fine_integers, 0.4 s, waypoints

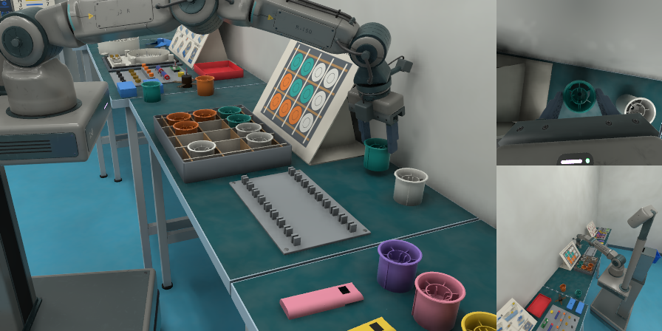R 803 -178 834, 24 14 -96, 51 -86 0, 62. Base. Camera 423 -1113 1236, 9 90 -43, 99 -10 -1
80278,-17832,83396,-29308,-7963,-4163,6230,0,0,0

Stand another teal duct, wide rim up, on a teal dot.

76940,-17298,89894,-29309,-7968,-4154,4987,1,4,-3
